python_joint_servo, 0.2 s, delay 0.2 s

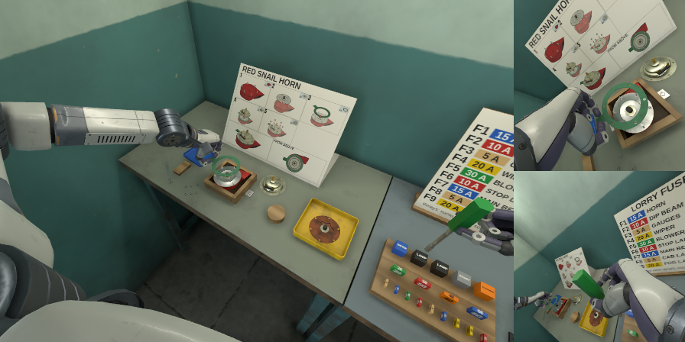R joints 57 87 -81 121 10 11 141, 474 -220 261, 8 95 -31, 100 -8 0, 11, tips 15 29 124, 15 65 125, 7 45 63, -10 43 56, -22 42 51. L joints 90 70 -116 99 59 -31 37, 564 388 90, 2 3 -100, -98 18 -1, 4, tips 18 -33 107, 18 -58 108, 6 -44 66, -10 -42 59, -22 -40 54. Torso joints 776. Base. Head 24 48. Camera 122 32 646, 61 27 -74, 41 -91 0
right.servo_j([0.994, 1.523, -1.412, 2.118, 0.182, 0.195, 2.465])
right.gripper.move(0.011)
right.move_thumb(0.015, 0.029, 0.124)
right.move_index(0.015, 0.065, 0.125)
right.move_middle(0.007, 0.045, 0.063)
right.move_ring(-0.010, 0.043, 0.056)
right.move_little(-0.022, 0.042, 0.051)
left.servo_j([1.564, 1.230, -2.026, 1.725, 1.033, -0.539, 0.651])
left.gripper.move(0.004)
left.move_thumb(0.018, -0.033, 0.107)
left.move_index(0.018, -0.058, 0.108)
left.move_middle(0.006, -0.044, 0.066)
left.move_ring(-0.010, -0.042, 0.059)
left.move_little(-0.022, -0.040, 0.054)
torso.move(0.776)
base.move(0.000, 0.000, 0.000)
head.move(0.420, 0.838)

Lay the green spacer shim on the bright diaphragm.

right.servo_j([0.992, 1.523, -1.411, 2.118, 0.185, 0.196, 2.462])
right.gripper.move(0.000)
right.move_thumb(0.017, 0.041, 0.121)
right.move_index(0.017, 0.052, 0.121)
right.move_little(-0.022, 0.042, 0.050)
left.servo_j([1.493, 1.197, -2.026, 1.680, 0.969, -0.482, 0.706])
left.gripper.move(0.000)
left.move_thumb(0.018, -0.035, 0.105)
left.move_index(0.019, -0.054, 0.106)
left.move_little(-0.021, -0.041, 0.053)
head.move(0.418, 0.837)
